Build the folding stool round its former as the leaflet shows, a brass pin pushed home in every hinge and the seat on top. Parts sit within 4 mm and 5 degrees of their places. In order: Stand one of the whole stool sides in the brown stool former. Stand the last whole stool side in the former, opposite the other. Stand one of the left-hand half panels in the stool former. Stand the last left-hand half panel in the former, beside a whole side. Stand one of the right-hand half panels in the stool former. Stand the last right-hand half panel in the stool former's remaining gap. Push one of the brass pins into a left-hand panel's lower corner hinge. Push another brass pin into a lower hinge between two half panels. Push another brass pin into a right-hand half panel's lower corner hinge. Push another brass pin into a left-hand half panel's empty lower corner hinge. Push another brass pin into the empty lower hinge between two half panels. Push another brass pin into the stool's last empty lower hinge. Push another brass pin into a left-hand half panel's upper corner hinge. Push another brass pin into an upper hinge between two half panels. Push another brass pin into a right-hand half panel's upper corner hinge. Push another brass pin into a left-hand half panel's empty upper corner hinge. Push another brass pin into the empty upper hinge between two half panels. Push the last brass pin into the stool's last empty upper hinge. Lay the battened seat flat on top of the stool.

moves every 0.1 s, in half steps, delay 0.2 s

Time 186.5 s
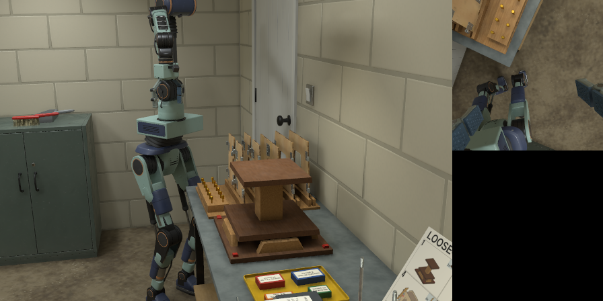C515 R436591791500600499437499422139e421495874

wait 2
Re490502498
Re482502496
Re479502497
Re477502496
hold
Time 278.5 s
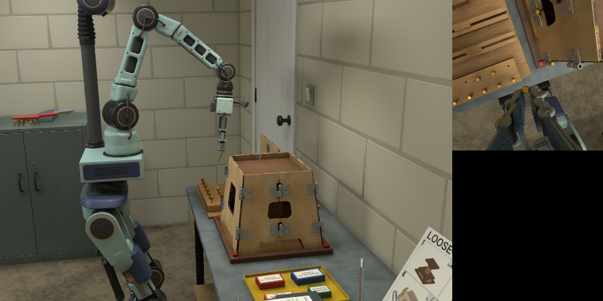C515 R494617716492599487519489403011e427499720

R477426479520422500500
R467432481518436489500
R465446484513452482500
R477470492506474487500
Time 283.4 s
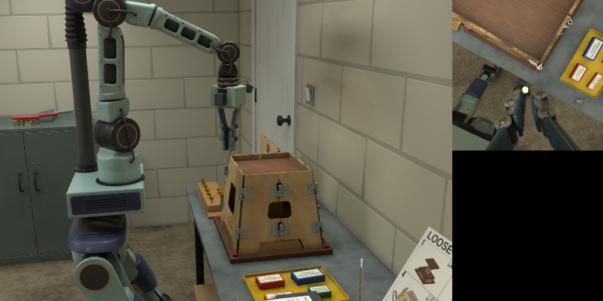C515 R501595624500600500581500442011e419494616

B500488500
B500492500
B500496500
hold
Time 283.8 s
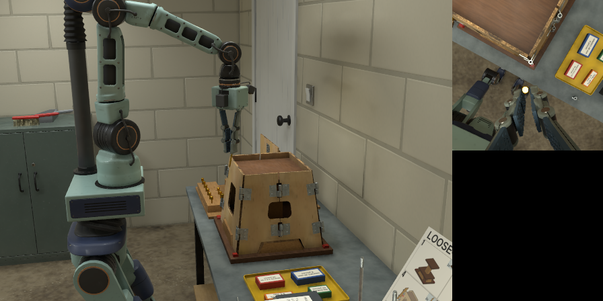C515 R502595618500600500581500442011e420494610

hold
hold
hold
R515524500499502513500
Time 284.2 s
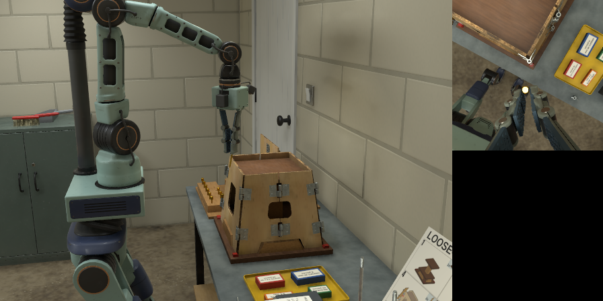C515 R502595618500600500581500442011e420494610

R526552501497504525500
R518578499502502521500
R494590493507500503500
R474598488514500489500
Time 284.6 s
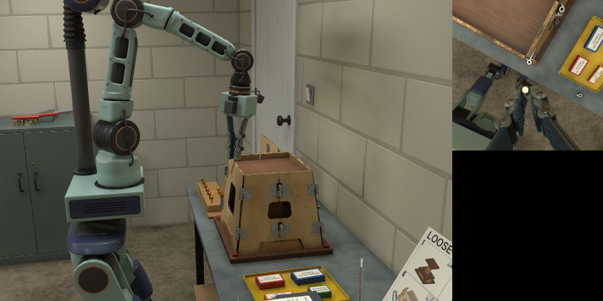C515 R506603618488599499580509441011e431495620

R474608495517500481500
R486614502515498476500
R495610506511500470500
R502588510505502474500
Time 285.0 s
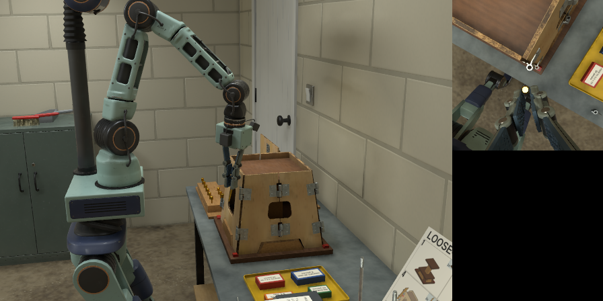C515 R501626617495599510581510442011e440498625

R507562510501502483500
R506532507
R501508503499500497500
R499498502
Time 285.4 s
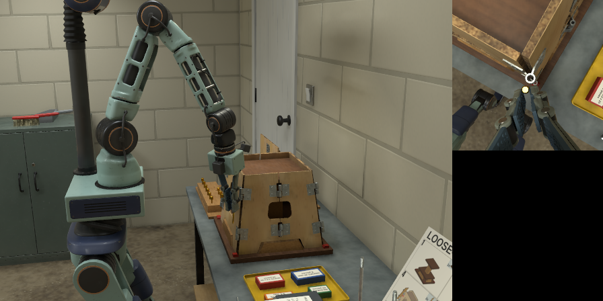C515 R502644619510599513581499442011e448500625

hold
R502500501
R510504498502500501500
R518506495503500503500
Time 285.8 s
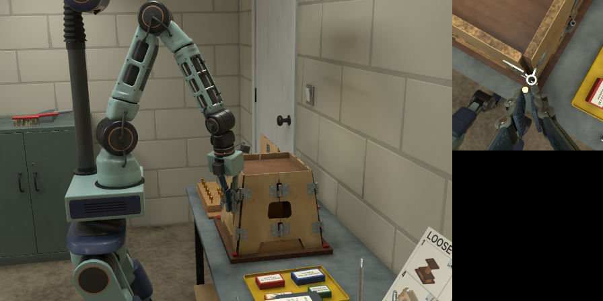C515 R502644619511599513581499442011e449501625

R520506496
R514506498
R505506498
R501508498
